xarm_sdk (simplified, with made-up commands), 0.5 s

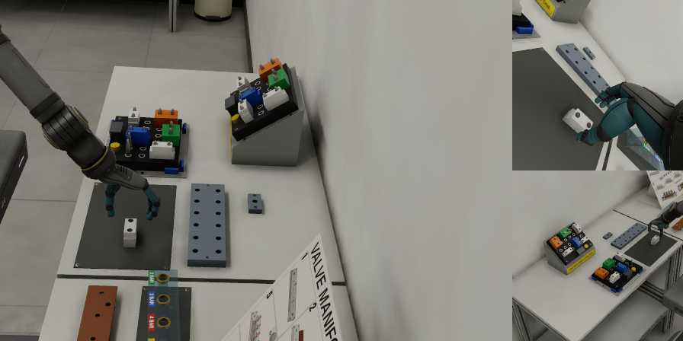R 446 -147 66, 0 -1 -100, 100 4 0, 59, tips 13 3 105, 18 75 105, 3 75 105. Base. Camera 568 -1222 880, 8 83 -55, 100 -5 8
arm.set_servo_cartesian([446.1, -147.2, 65.9, 179.8, 0.3, 92.2])
arm.set_gripper_position(623)
arm.move_thumb(13.0, 3.2, 104.6)
arm.move_index(17.7, 75.0, 105.4)
arm.move_middle(3.5, 74.8, 104.9)
base.move(0.0, 0.0, 0.0)

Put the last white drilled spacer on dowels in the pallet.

arm.set_servo_cartesian([445.4, -146.5, 49.9, 179.8, 0.3, 92.2])
arm.set_gripper_position(348)
arm.move_thumb(13.0, 16.5, 104.7)
arm.move_index(17.7, 61.4, 105.4)
arm.move_middle(3.5, 61.0, 105.0)
